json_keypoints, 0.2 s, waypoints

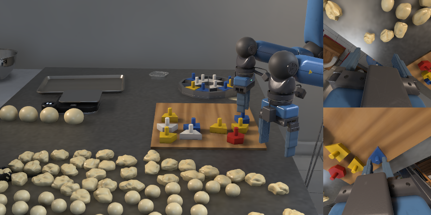R 388 -230 71, 0 0 -100, -84 -54 0, 30. L 591 178 122, 0 0 -100, 0 -100 0, 94. Base. Camera 1429 1077 644, -45 -83 -33, -88 47 0
{"right": {"points": [388.0, -230.3, 191.1, 408.6, -217.0, 71.0, 366.9, -243.8, 71.1]}, "left": {"points": [590.7, 178.3, 241.9, 590.7, 121.3, 121.9, 590.7, 235.3, 121.9]}, "base": [0.0, 0.0, 0.000]}

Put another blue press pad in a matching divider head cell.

{"right": {"points": [387.8, -231.9, 175.5, 408.5, -218.5, 55.5, 366.7, -245.4, 55.5]}, "left": {"points": [590.8, 178.1, 241.9, 590.8, 121.1, 121.9, 590.8, 235.1, 121.9]}, "base": [0.1, 0.1, 0.000]}
